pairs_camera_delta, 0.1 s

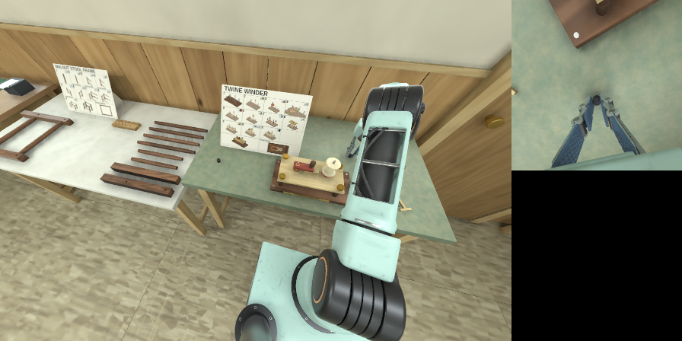R 484 -87 859, 1 57 82, -90 -36 26, 17. Base. Camera 692, 0 -57 -82

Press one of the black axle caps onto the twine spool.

position x=-9 y=-14 z=-33 rotation rx=+0.0 ry=-0.3 rz=-0.4 grip=-17 | base forward=+0 left=+0 turn_left=+0.0
